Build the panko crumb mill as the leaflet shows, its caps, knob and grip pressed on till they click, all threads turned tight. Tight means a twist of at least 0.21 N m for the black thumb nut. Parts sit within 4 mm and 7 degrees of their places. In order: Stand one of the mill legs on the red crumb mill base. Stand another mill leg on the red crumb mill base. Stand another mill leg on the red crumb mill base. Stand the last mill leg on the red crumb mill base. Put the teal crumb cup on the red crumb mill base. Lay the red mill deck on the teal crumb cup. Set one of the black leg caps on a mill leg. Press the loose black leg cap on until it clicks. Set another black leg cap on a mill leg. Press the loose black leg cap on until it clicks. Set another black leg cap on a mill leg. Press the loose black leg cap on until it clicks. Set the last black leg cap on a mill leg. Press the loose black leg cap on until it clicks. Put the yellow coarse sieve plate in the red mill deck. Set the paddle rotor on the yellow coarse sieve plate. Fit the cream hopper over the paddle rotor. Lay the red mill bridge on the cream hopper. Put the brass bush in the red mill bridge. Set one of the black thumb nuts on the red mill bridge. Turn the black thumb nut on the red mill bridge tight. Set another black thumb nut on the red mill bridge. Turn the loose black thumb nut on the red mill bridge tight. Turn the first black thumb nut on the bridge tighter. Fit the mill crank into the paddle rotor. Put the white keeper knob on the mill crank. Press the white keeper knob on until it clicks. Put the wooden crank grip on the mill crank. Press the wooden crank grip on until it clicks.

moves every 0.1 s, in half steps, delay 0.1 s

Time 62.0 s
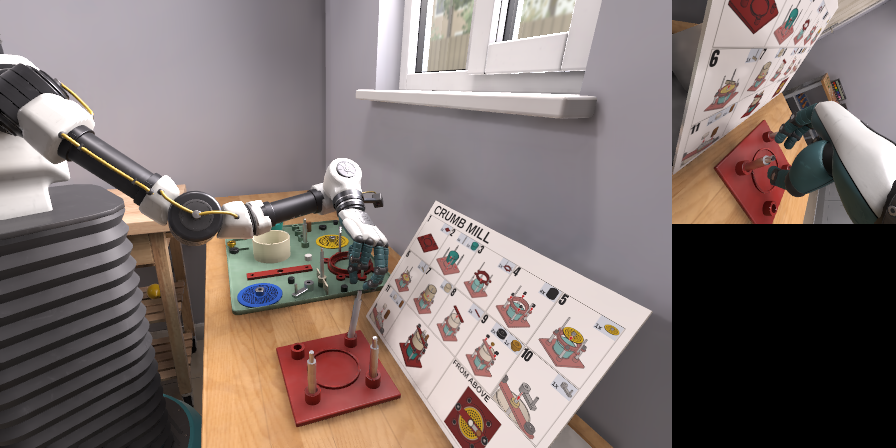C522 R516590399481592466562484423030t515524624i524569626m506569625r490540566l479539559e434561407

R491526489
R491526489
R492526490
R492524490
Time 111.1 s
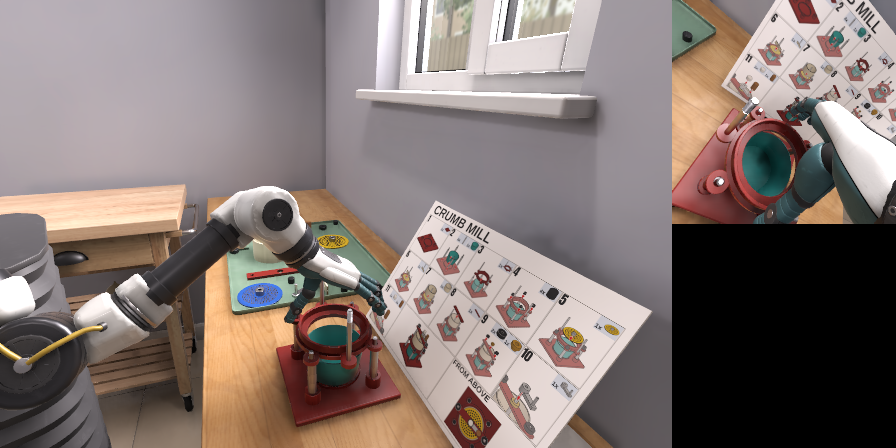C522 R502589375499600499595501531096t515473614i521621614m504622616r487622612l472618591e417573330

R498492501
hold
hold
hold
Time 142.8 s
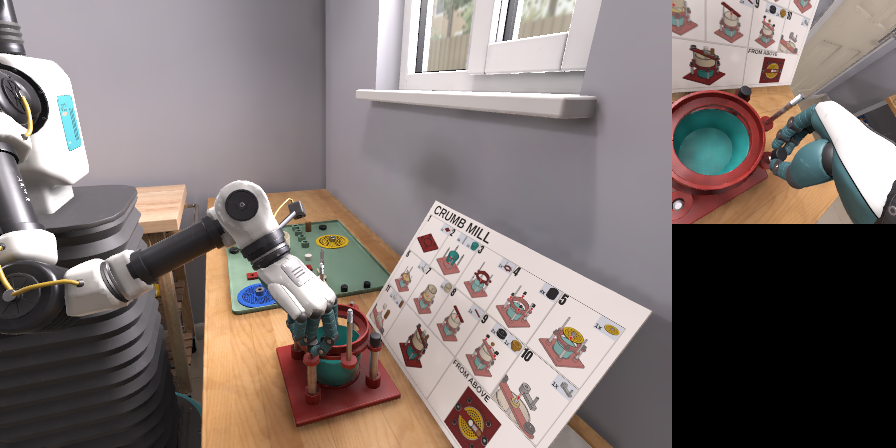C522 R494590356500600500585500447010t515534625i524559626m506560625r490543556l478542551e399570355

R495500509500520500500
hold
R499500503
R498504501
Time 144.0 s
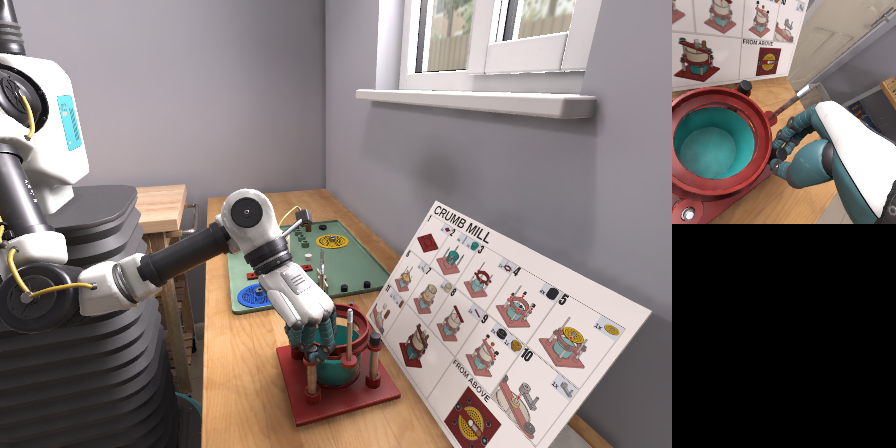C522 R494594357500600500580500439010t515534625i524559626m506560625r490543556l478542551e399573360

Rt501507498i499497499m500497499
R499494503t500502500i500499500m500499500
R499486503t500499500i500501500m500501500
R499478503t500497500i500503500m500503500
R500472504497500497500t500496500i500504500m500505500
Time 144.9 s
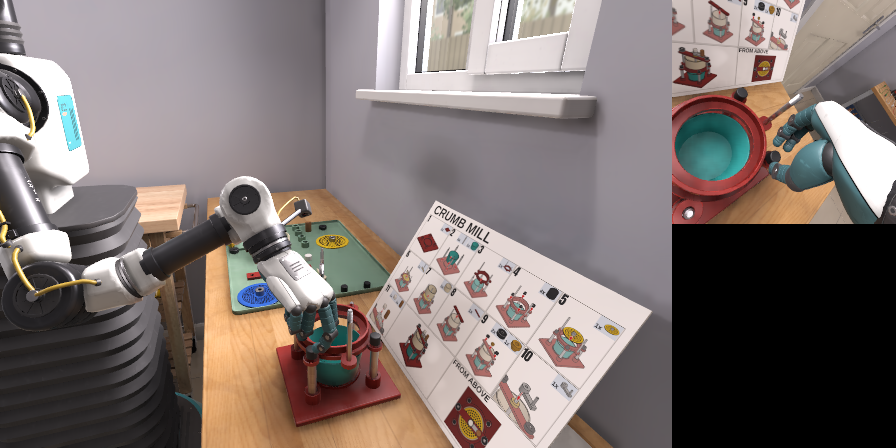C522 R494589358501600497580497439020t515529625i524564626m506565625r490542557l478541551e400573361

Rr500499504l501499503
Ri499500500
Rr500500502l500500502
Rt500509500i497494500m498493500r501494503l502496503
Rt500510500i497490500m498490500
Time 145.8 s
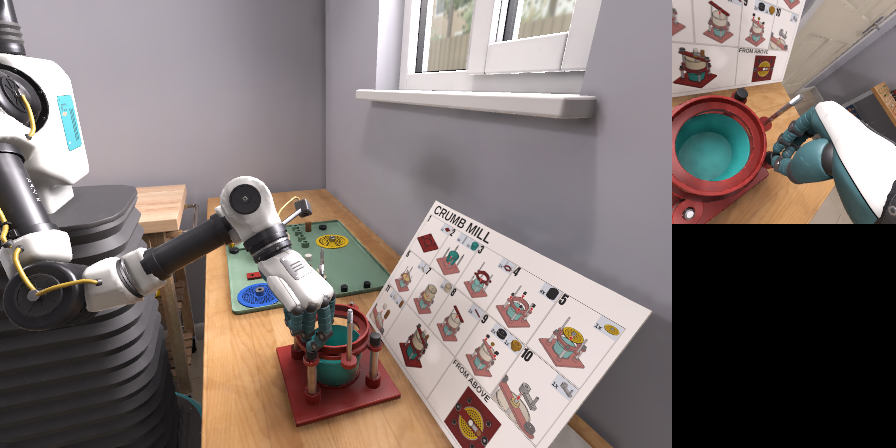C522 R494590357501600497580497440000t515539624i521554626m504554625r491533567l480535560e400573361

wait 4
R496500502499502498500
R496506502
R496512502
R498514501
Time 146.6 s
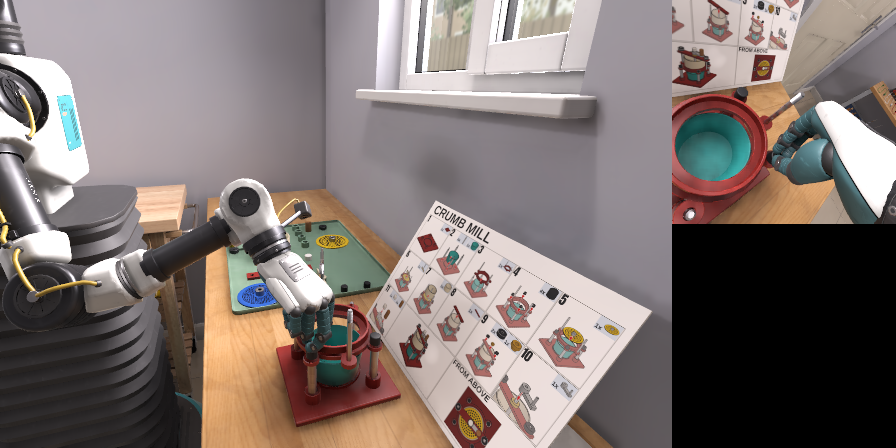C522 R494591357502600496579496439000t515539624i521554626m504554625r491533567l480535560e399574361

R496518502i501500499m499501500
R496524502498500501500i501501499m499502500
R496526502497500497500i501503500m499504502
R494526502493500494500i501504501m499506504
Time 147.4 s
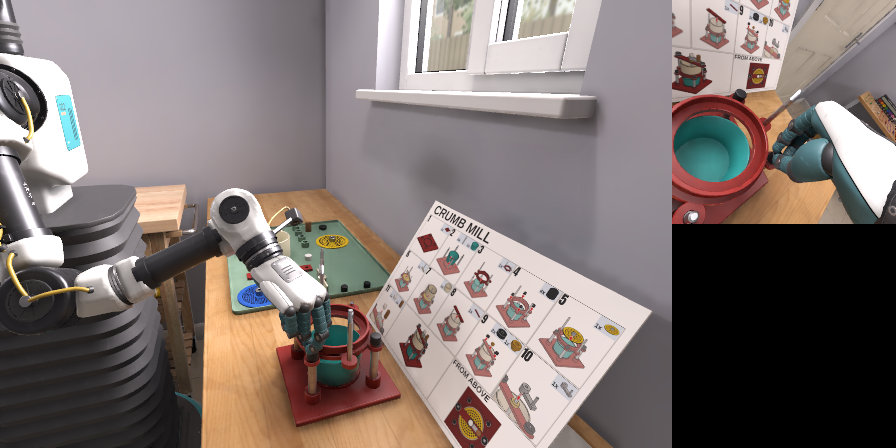C522 R494591358512599489578484440000t515541624i522556626m504555625r491533567l480535560e395576362

R502494499511502515500t500497500i499498499m501499500
R503488501511500517500m500497499
R501488502m500494495
R499486503503500503500t500501499m500497497
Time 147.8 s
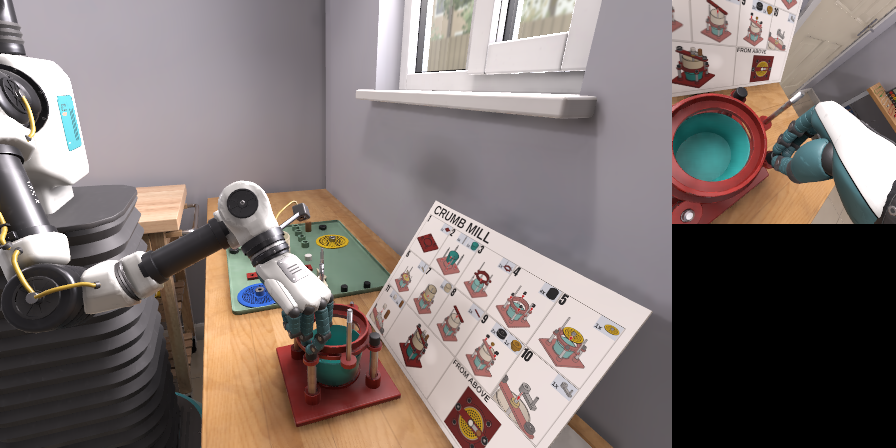C522 R494590357502600496579496439000t515539625i521554625m504553625r491533567l480535560e400574361

R497492503m500500499
Rm500502502
hold
Rm500501501
hold
R498498501
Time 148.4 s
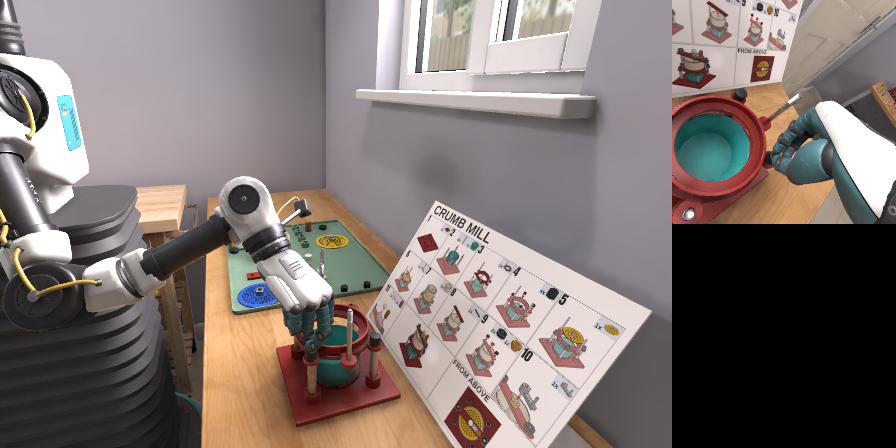C522 R494590357502600496579496439000t515540624i521554625m504554625r491533567l480535560e400573361

hold
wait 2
R498468501t500488500i503512500m502512500r499505499l499503500
R500438504500498500500
R506412515500496500500l500502501
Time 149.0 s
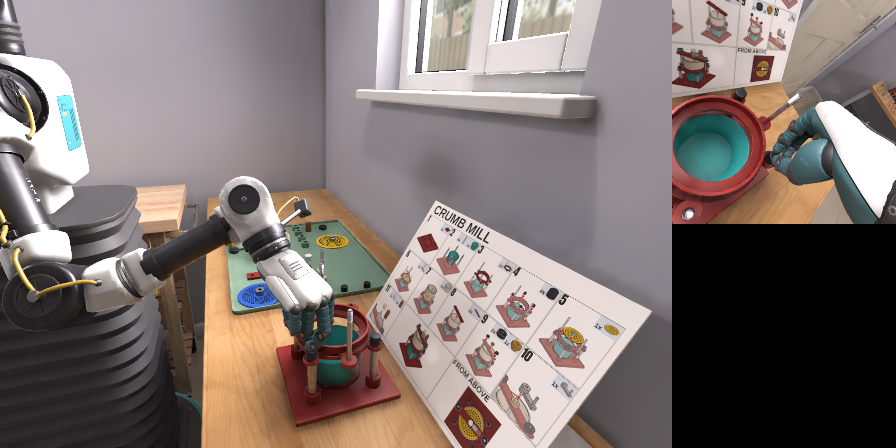C522 R494586357502600496579496439009t515535624i522559625m505559625r491535567l480536560e402572360

R514412529500490500500l500501500
R528446557500480500500r500502500l500501500
R541486583501472502500
R549514597499468503500l500501500
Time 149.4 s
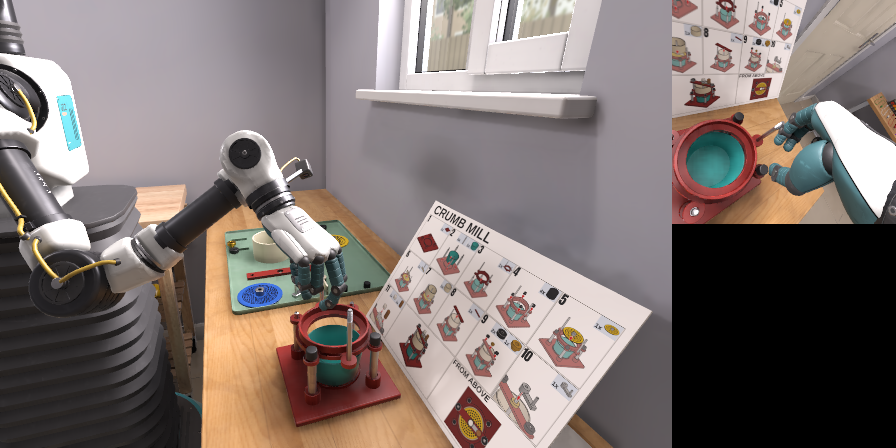C522 R498573366502600497585496447023t515528624i524566625m506566625r490538566l479538560e411570371

R551520596500466500500r500501500
R549524597500466500500
R546522595500466500500
R544522599500466500500
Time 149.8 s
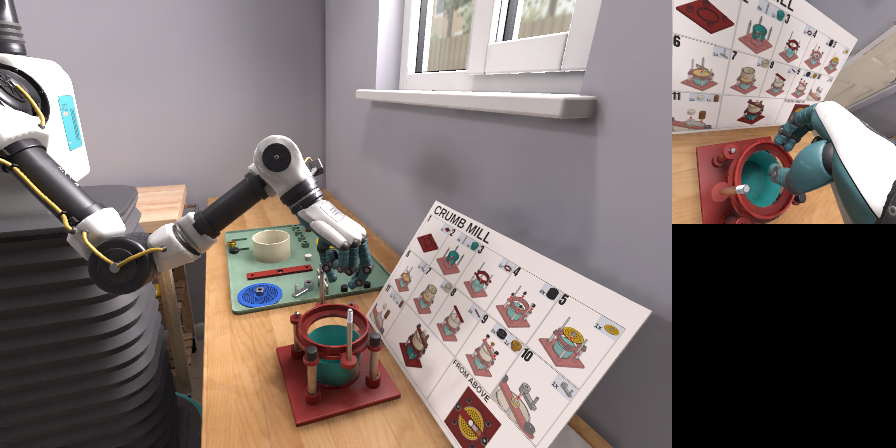C522 R509578385501600497595498469023t515528624i524566625m506566625r490540566l479539560e417570389

R539524599502464499500
R536524602502464499500
R532524602502464499500
R525524602503462501500
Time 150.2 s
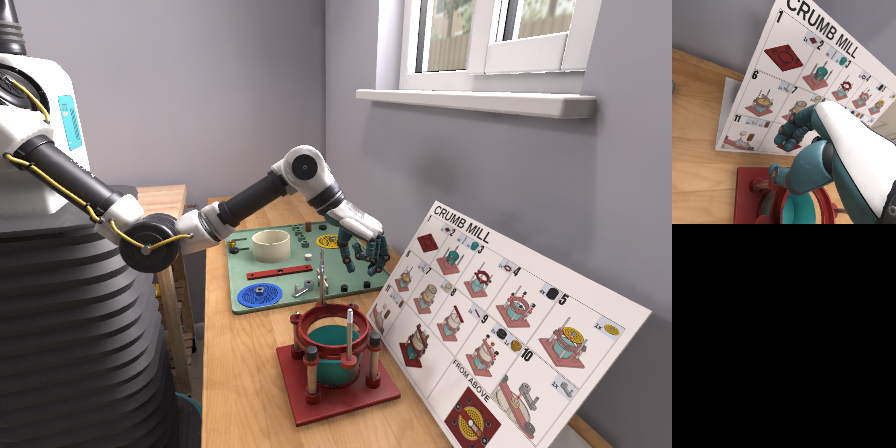C522 R518583406501600498600498494023t515528624i524566625m506566625r490540566l479539560e420566403

R521526602501462502500
R516524602500462500500
R513524603502462499500
R511524599502462499500
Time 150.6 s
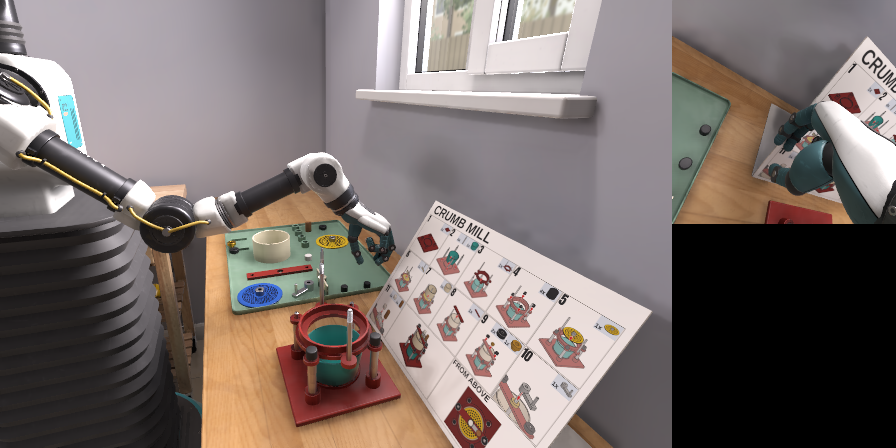C522 R522589427501600499598500521023t515528624i524566625m506566625r490540566l479539560e423561413

R510524596502464499500
R506518578500472500500
R505512559500478500500
R501506534
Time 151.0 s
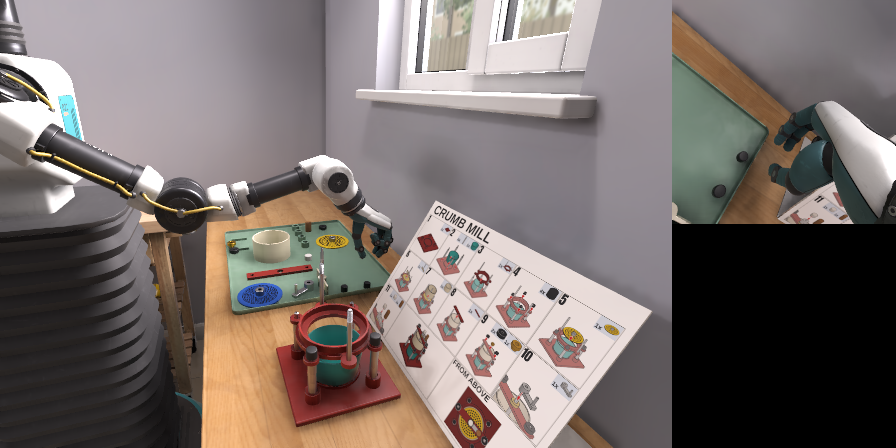C522 R525595445500600499590500543023t515528624i524566625m506566625r490540566l479539560e426554420

R498500512502496499500
hold
hold
hold
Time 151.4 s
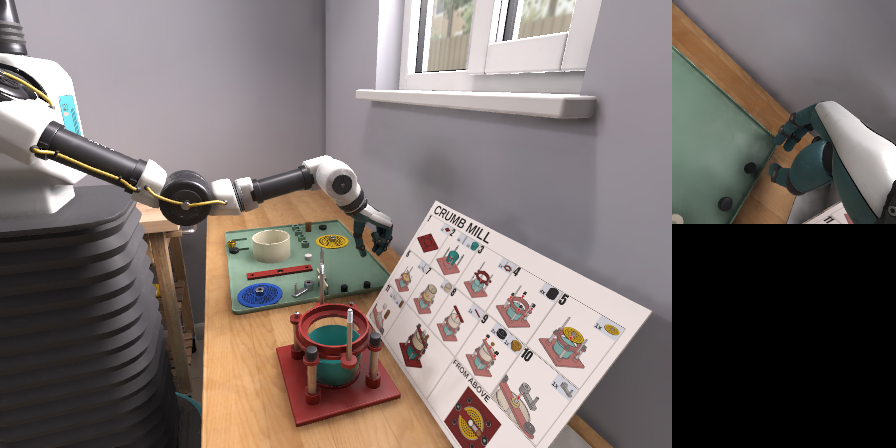C522 R525595447500600500589500546023t515528624i524566625m506566625r490540566l479539560e426553421

R496518502500496500500t500498500i500502500m500502500
R494544500500492500500
R489566500500488500500m500502500
R489572500500488500500
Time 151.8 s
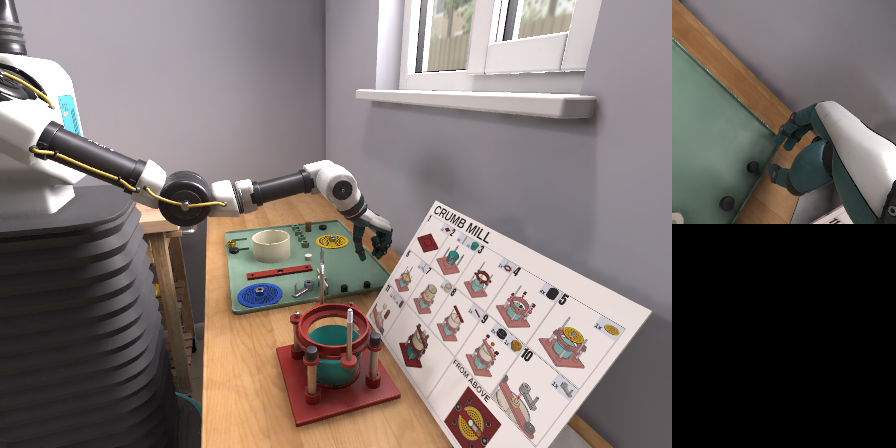C522 R524602448500600500587500550026t515526624i524567625m506568625r490540566l479539560e426554420

R492564501500492500500
R494550502500496500500
R497536503
R496524502
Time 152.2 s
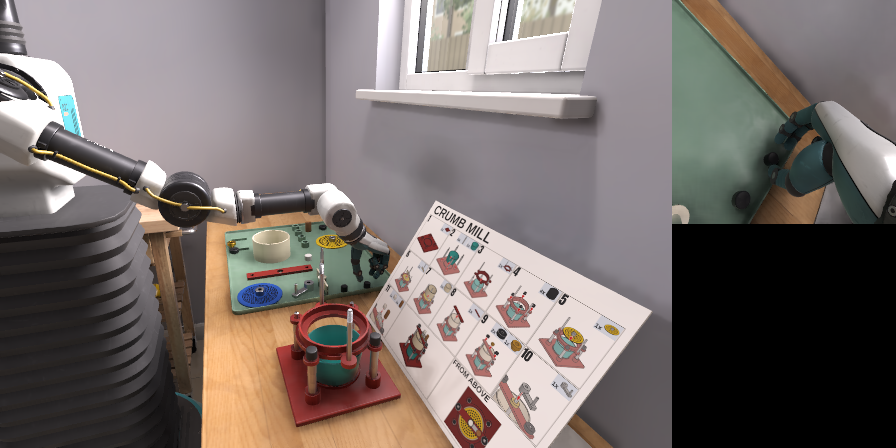C522 R523615448500600500584500554027t515526624i524568625m506568625r490540566l479539560e427552419

R498510501
hold
R496496502
hold
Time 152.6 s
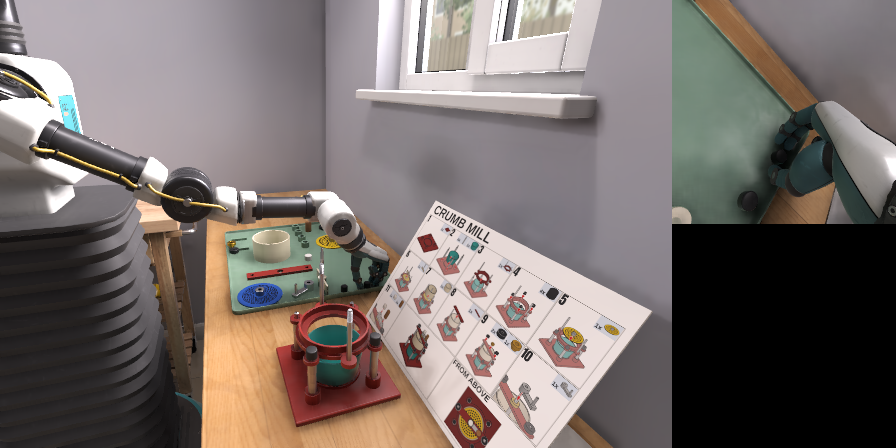C522 R524618448500600500584500554027t515526624i524568625m506568625r490540566l479539560e428551419

hold
Rt500504500i500496500m500495500
hold
Rt500504500m500495500
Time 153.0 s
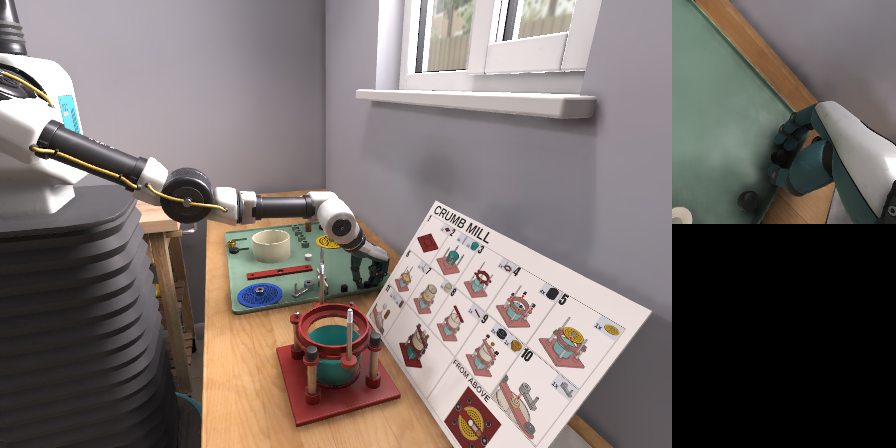C522 R524618448500600500584500554022t515528624i524565625m506565625r490540566l479539560e428552420

Rt500503500i500496500m500495500
Rt500503500m500495500
Rt500503500i500496500m500495500
Rt500503500i500496500m500498500
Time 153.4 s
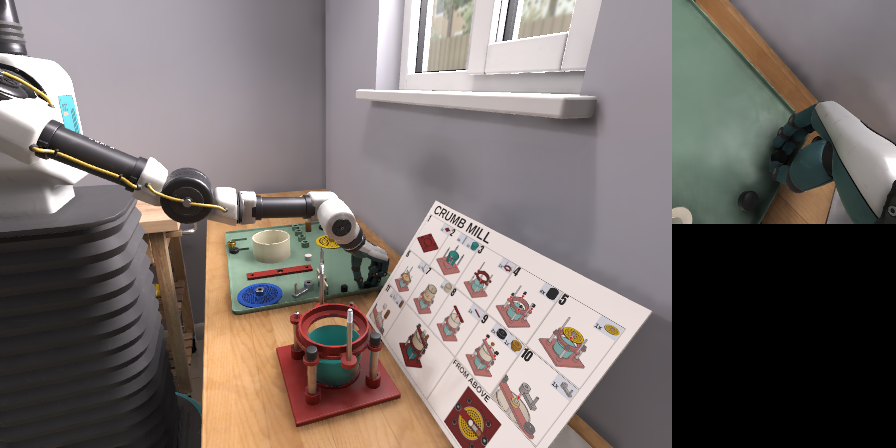C522 R524618448500600500584500554015t515531624i524561625m506560626r490540566l479539560e428552420

R496496500t500498500i500496500m500500499
Rt499500500i500498500m500499499
Rt500504499m500496499r500501499l500500499
Rt501510498i499499499m500494499r500500497l500500497
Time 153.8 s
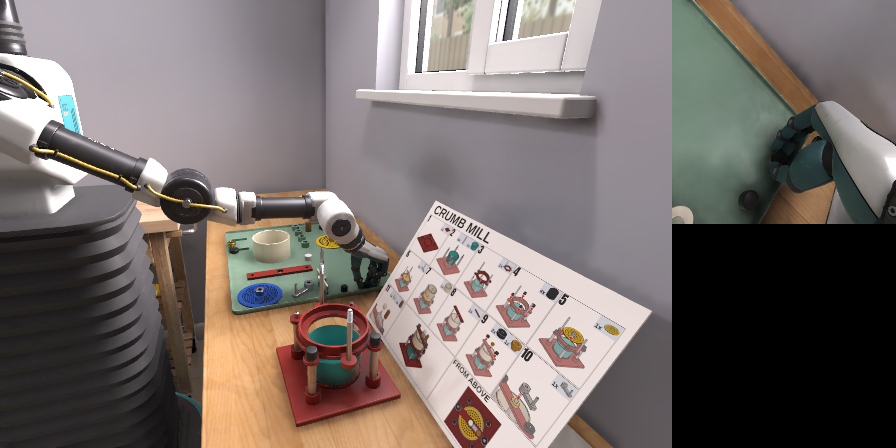C522 R523618448500600500584500554013t515530624i524558625m506560625r490540566l479539560e428552419

Rm500495498l501500497
R496484502t500509498i499498499m499494498r500500497
R496462502r500500497l501501497
R496436495t499507498r500500497
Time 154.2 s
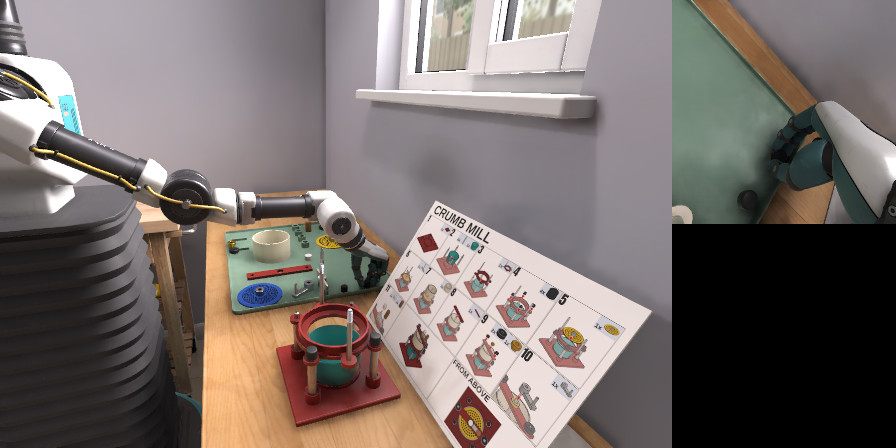C522 R523615448500600500584500554010t516533624i523558625m506559626r490540563l479539557e427553419

R494418485500504500500r500500497
R488418462500512500500r500500497l500500498
R481430434500520500500
R478446412500526500500t498507498r500501497l500500498
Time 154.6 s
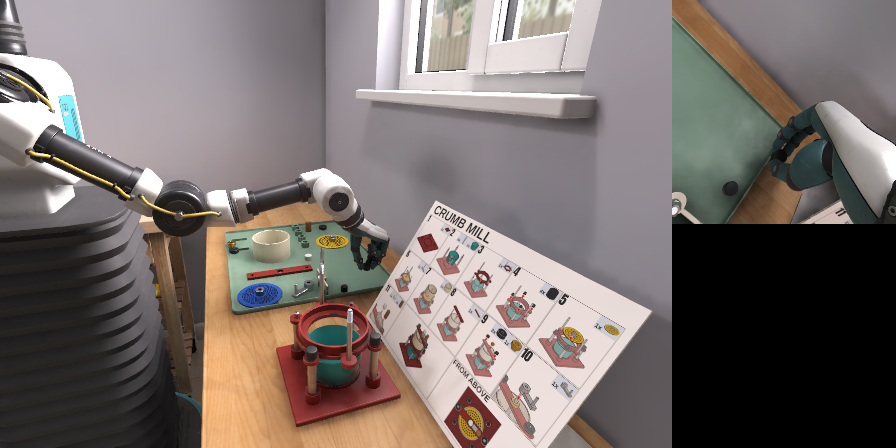C522 R521600440500600500588500547010t516533624i523558625m506558626r491540559l479540554e423560415

R477452403500530500500
R476454402500530500500
R475454404498530501500m500494497r499501499l500501499
R476456406499530503500
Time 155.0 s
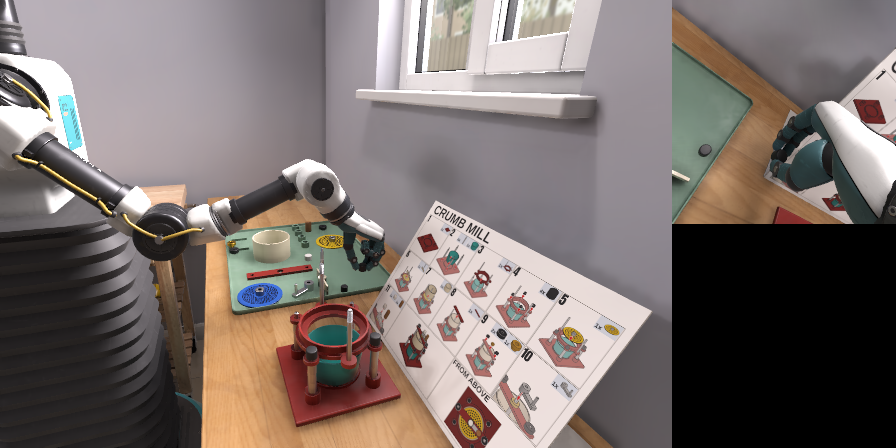C522 R517591420501600500596499528010t515533624i523558625m506558626r490541557l479540552e419567404

R478454405500530500500
R477456403500528500500r500501499l500501499
R474456402498528501500
R478476416498526501500
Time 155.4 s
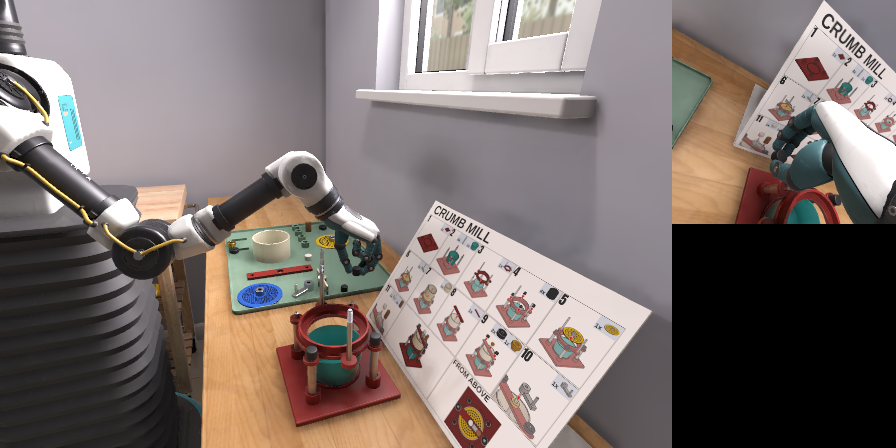C522 R513582399500600500600500507010t515532624i523558625m506558625r490542556l478541551e417569390

R483512440500520500500
R490538465501512502500
R495544487
R497532499
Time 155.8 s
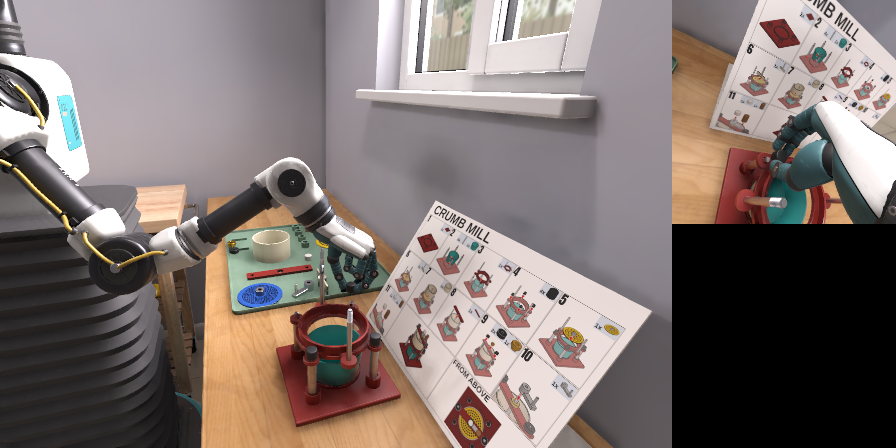C522 R511588390500600500600500497010t515532624i523558625m506558625r490542556l478542551e414571384

hold
hold
hold
hold
R501500502499500498500
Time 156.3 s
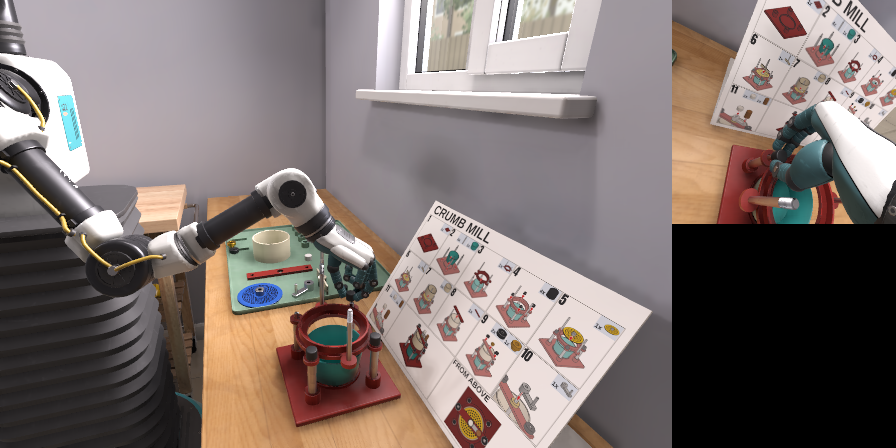C522 R511590390500600500600500497010t515532624i523558625m506558625r490542556l478542551e413572384

R502504506t498508498i500499500r500501500
R502506504
R499506503
R498506501499502498500
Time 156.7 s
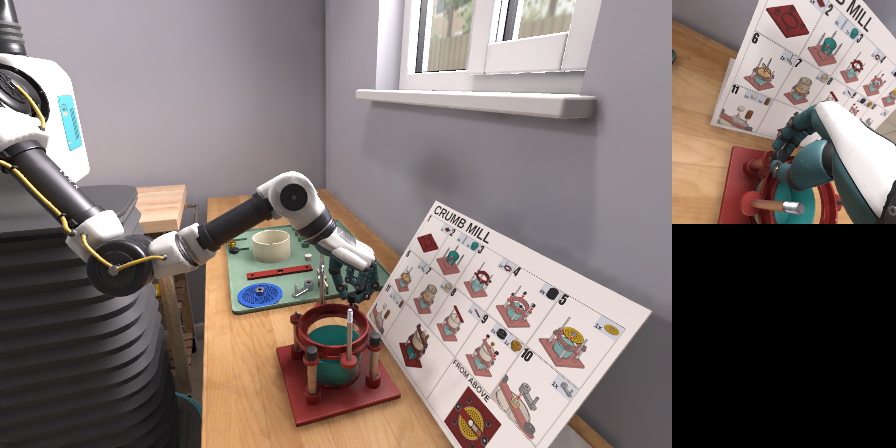C522 R511591391500600500600500497011t514532624i523558625m506558625r490543556l478542551e413572384

R496508502
R496508502
R497508503
hold
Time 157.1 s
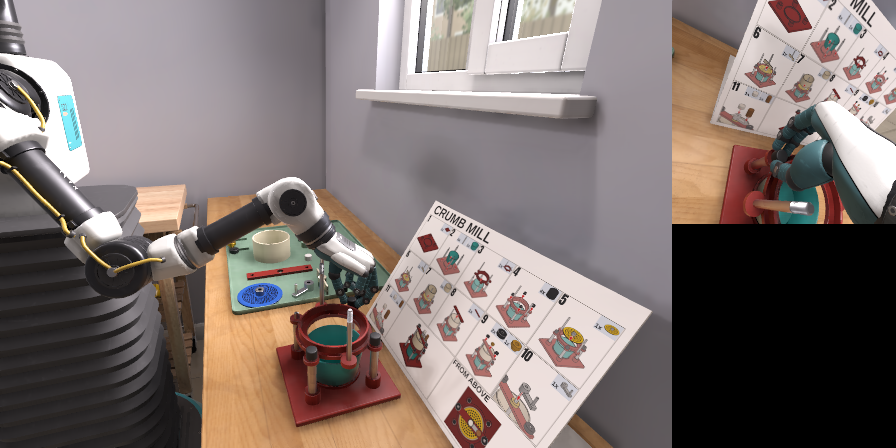C522 R511594391501600500600499496011t514532624i523558625m506558625r490543556l478542551e412573385

R498498501
hold
hold
hold
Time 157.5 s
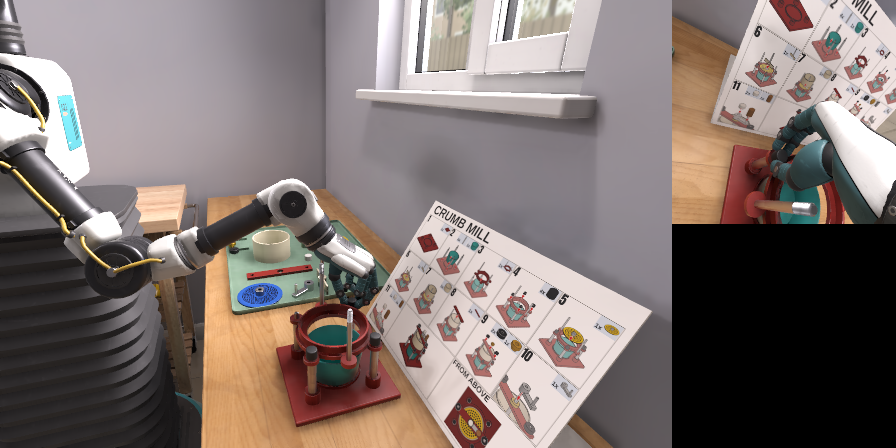C522 R511594391501600500600499496010t514533624i523558625m506558625r490543556l478542551e412573385

Rt499504499m500497499
R498494501t501500500i500499500m500500501
R498486501t500498500i500502500m500502500
R497478503t500496500i500504500m500504500
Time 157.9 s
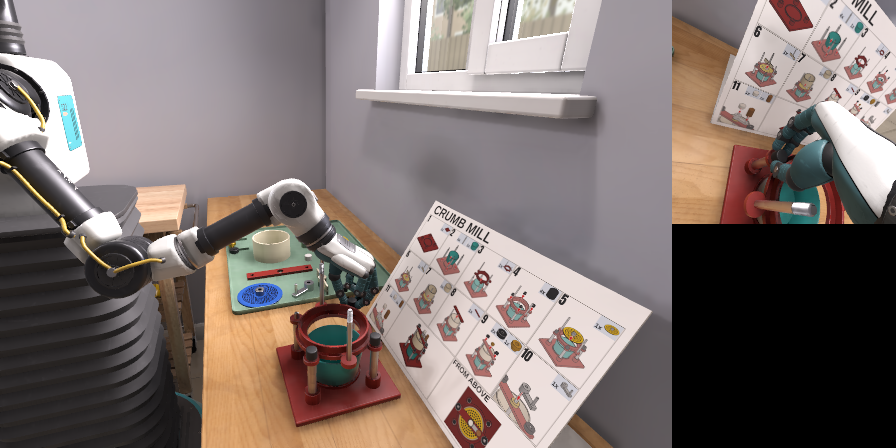C522 R511593391501600500600499496013t514531625i523558625m506560626r490543556l478542551e412573385

R494474502498500496500m500503499
R493476503495500493500
Rt501500500i500502500m500502500r500499502l501498502
R496492502i500502500r500498506l501498505
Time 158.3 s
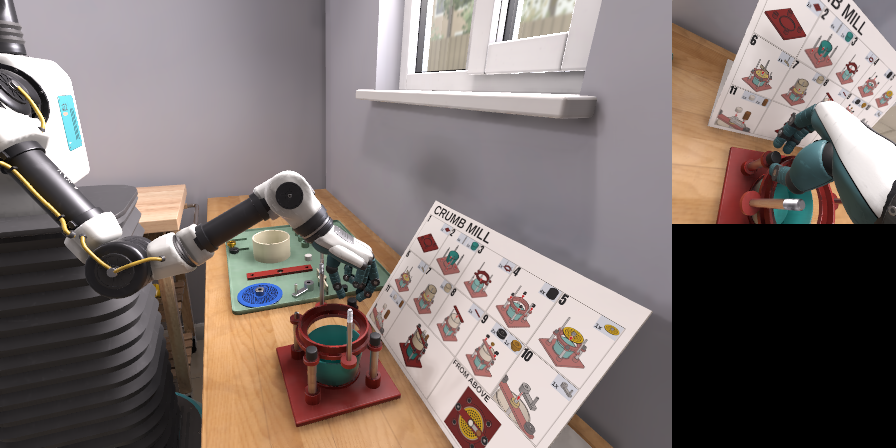C522 R511590391504600498600496496019t514528624i523562625m506563625r490543556l478541551e411573385

Rr500499504l500499504
Rt500501500r500499503l500499503
Rr500500502l500500502
Rt500510500i498489500m498491500r500494503l502496503
Rr500494503l502496503
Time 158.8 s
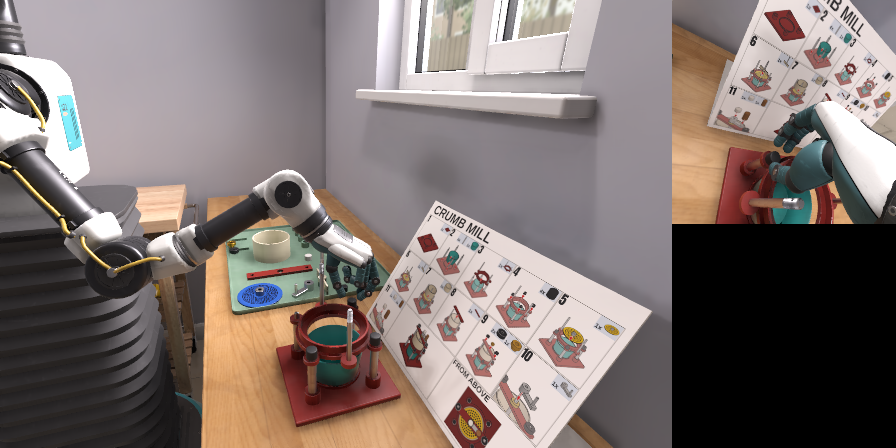C522 R511590391504600498600496496019t515530624i523563625m506564626r490541562l478539556e411573385

Ri498492500r500494503l502496503
Rr500496503
Rl501499502
hold
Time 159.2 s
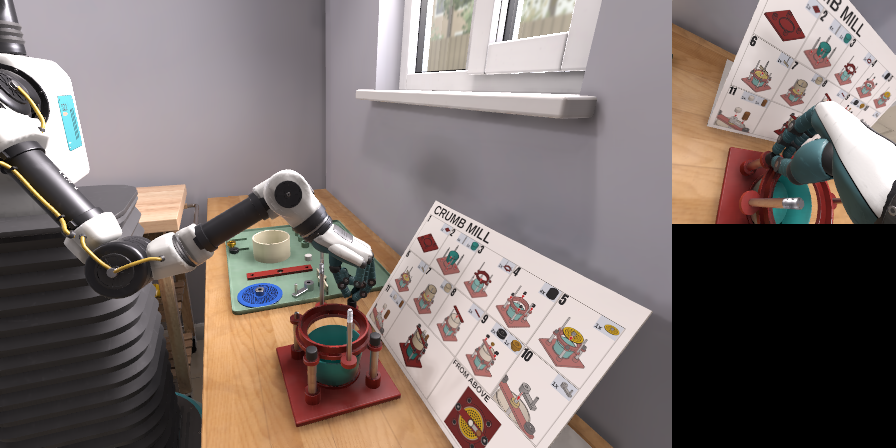C522 R511590391504600498600496496001t515539624i521554625m504555626r491533567l480534561e411573385

hold
Rl501500500
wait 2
R497500503
R497504503
R496510502
R496512502
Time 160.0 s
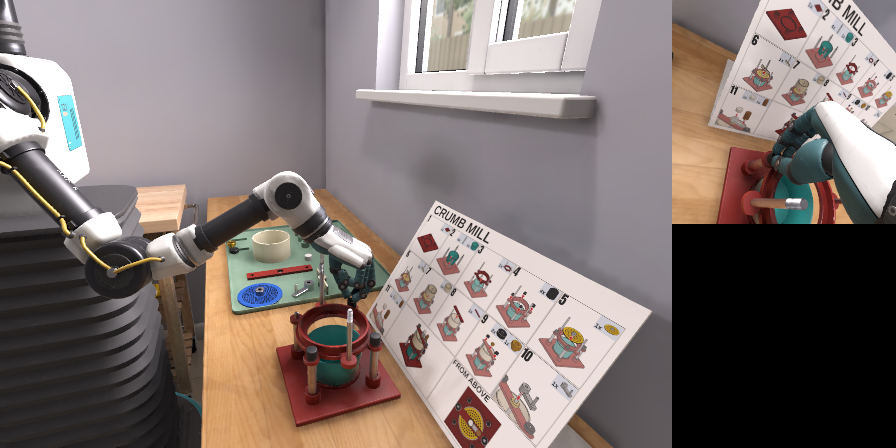C522 R511591391504600498600496496000t515539624i521554625m504554625r491533567l480534560e411574385

R496518502500498500500
R496524502t500501500i500502501
R494526500500500496500m501501501
R493526499500500489500i500503502
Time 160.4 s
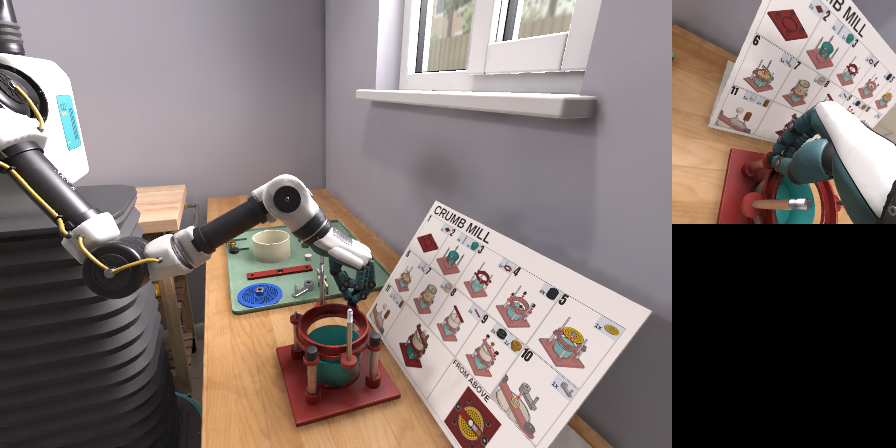C522 R511591391507600498600493497000t515539624i521554625m504554625r491533567l480534560e410574385

R491528499499500487500t501501500i501504501m501501502
R494528500500500489500
R496518502500500500500t500499500i501504500m499500502
R498506501501500513500
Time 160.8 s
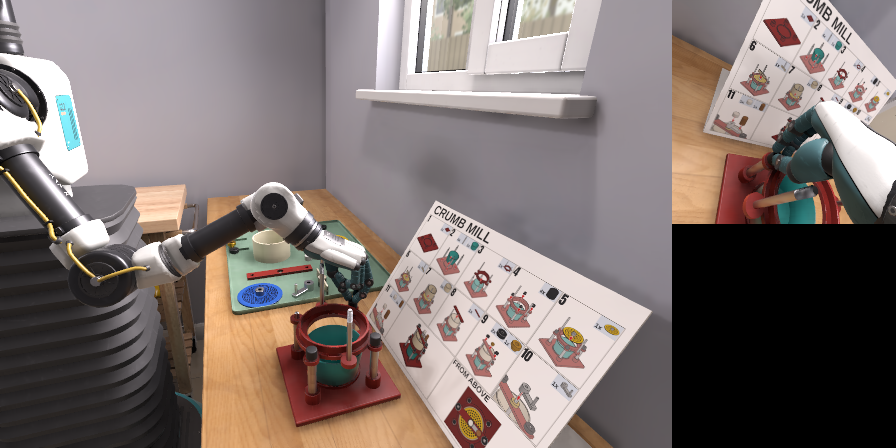C522 R510591391516599498599484497000t515541624i522557626m505555626r491533567l480534560e406577383

R503496501501500519500t500498500i499497499m499499499
R503486503501500519500m499501499
R499484503499500513500m499503499
Rm500501500
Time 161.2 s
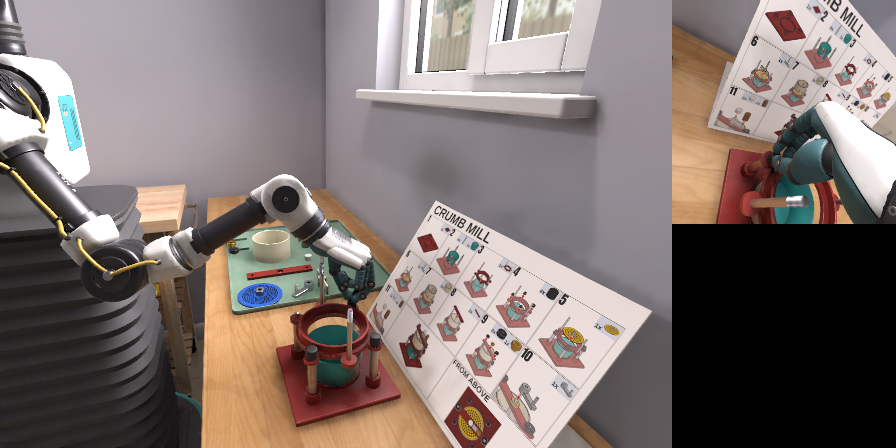C522 R511590391504600498600496497001t515539624i521554625m503554625r491533567l480534560e411574385

hold
Rt500501500
hold
R499486503t500489500i503512500m502512500r500505500l499503500
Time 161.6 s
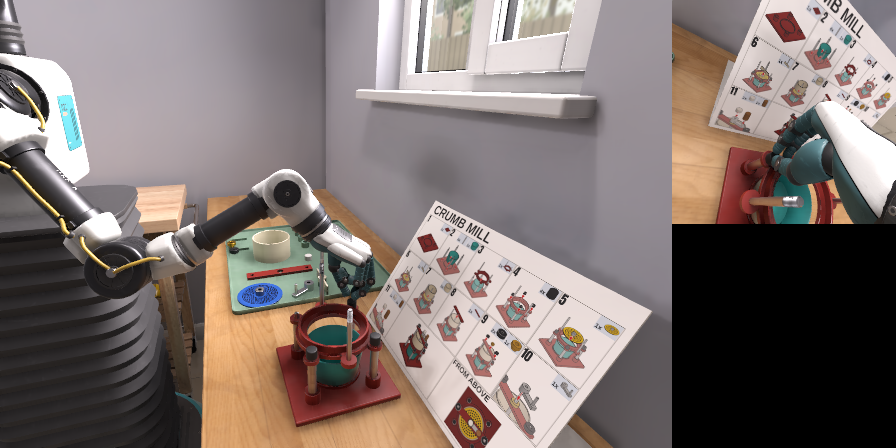C522 R510589391504600498600496497000t515539624i521554625m504555625r491533567l480534560e411574385

R500466504t500488500
R499456513500496500500m502510500
R496462526500492500500l500501500
R495478545501486502500r499502500l500501500
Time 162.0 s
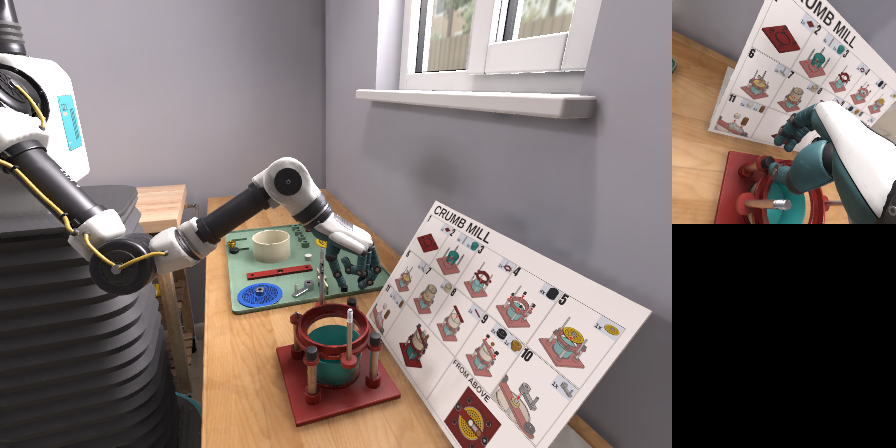C522 R511583394504600498600496500023t515528624i524566625m506566625r491537567l479537560e414572387

R496492562501480502500l500501500
R496508580501474502500l500501500
R496520595501468502500
R495528608501464502500r500501499l500501499
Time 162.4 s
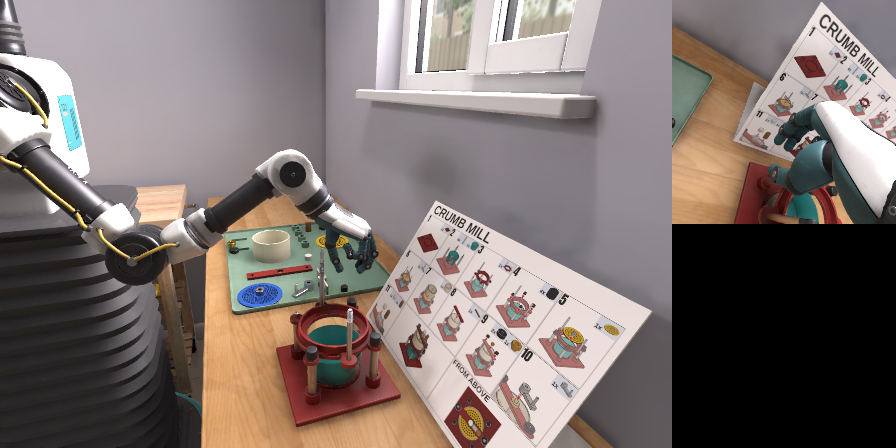C522 R510585409502600499598498518024t515527624i524566625m506566625r490539567l479538560e415572397

R495530613501464502500
R495530613501464502500
R496528610501464502500
R495526597501468502500
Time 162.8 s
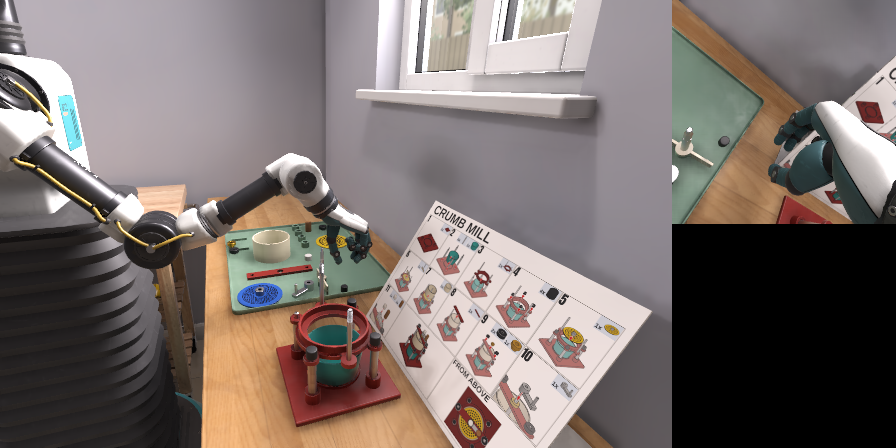C522 R510592432500600500591500542024t515527624i524566625m506566625r490540566l479539559e414570411

R495520580503474501500
R495512554502482499500
hold
R498498505500498500500
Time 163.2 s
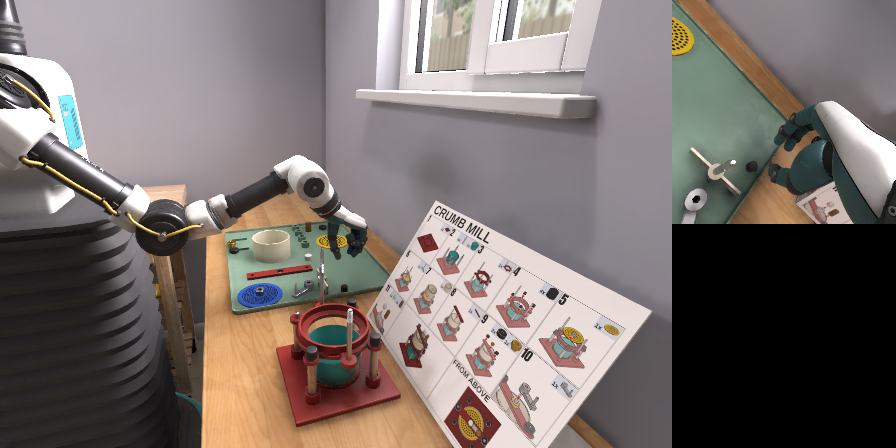C522 R509595444500600500584500554024t515527624i524566625m506566625r490540566l479539559e414568417

hold
hold
R496520500t500498500i500502500m500502500
R496544500
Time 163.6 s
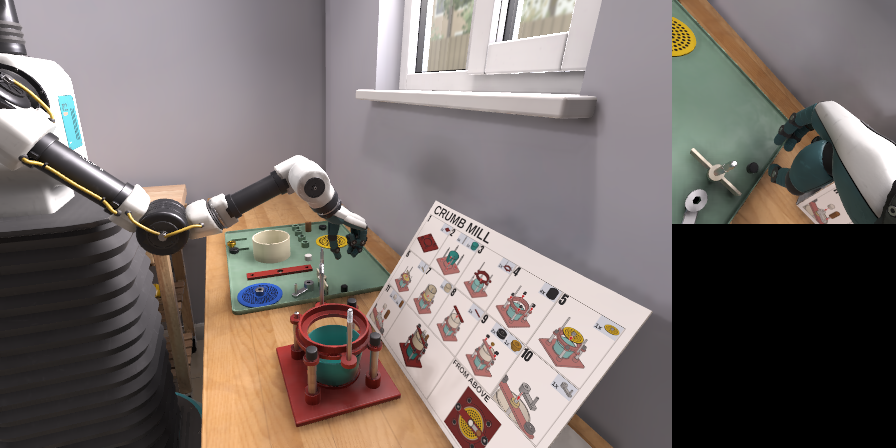C522 R509596444500600500584500554024t515527624i524566625m506567625r490540566l479539559e414568417

R495568498
R497572497499500498500
R495568498
R496552502
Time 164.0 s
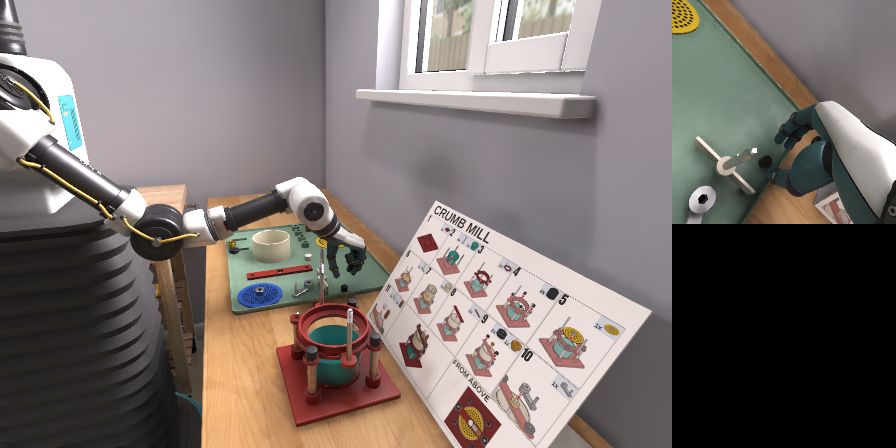C522 R509611443500600500584500554028t515525624i524568625m506568625r490540566l479539559e412571415

R498536501
R496526502
R496512502
R496502502
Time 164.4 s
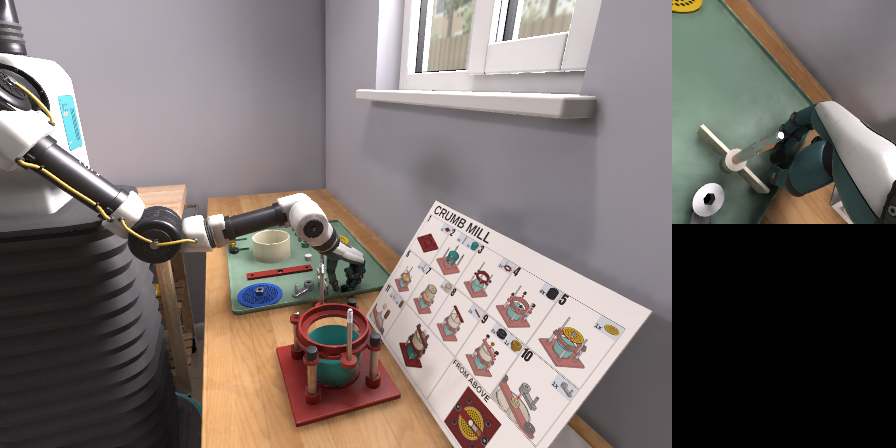C522 R508618443500600500584500554028t515525624i524568625m506568625r490540566l479539559e411571415

hold
R498496501
hold
Rt500505500i500496500m500496500
hold
Ri500496500m500496500
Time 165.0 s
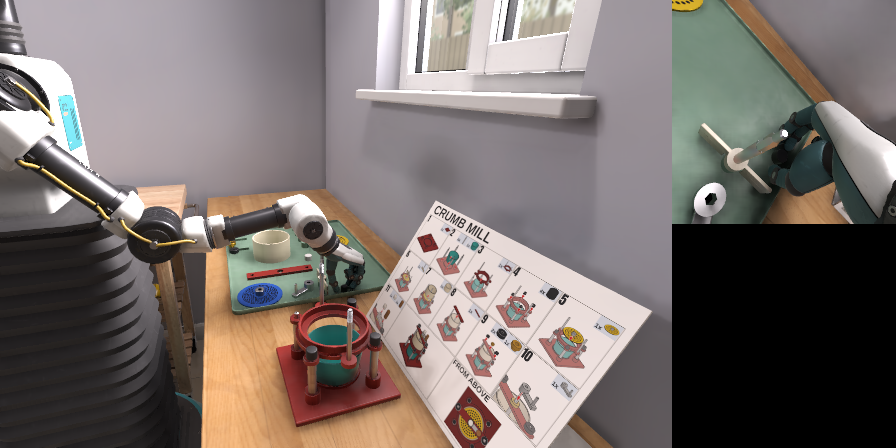C522 R509618443500600500584500554022t515528624i524565625m506566625r490540566l479539559e411571415

Rt500504500i500495500m500496500
Rt500503500m500496500
Rt500503500i500495500m500496500
Rt500504500i500495500m500495500
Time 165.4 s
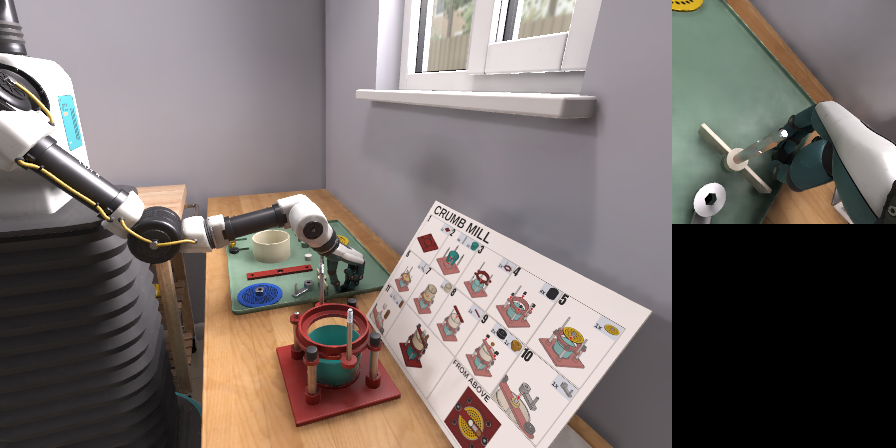C522 R509618443500600500584500554014t515532624i524560625m506561625r490540566l479539559e411571415

Rt499500500i500499500m501500500
Rt500504499i499499499m500499499r500501499l500500499
Rt500507498i499499499m500498498r500500497l500500497
R498484501t501507498l501500497
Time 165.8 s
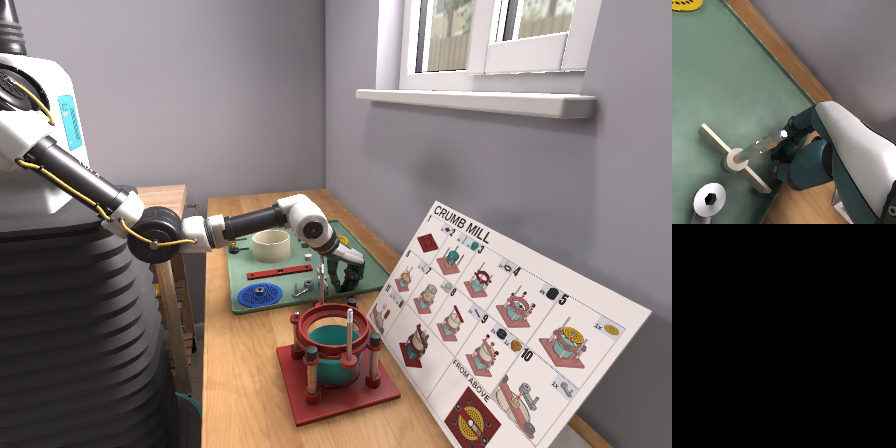C522 R509618443500600500584500554012t515533624i523559625m506561625r490540565l479539558e411571415

R498462501t501507498i500497499m500495499r500500497
R496434495500496500500i500496499r500500497l501501498
R492414486500494500500l501500498
R485412465500486500500t500507498m500495498r500500497l500500498
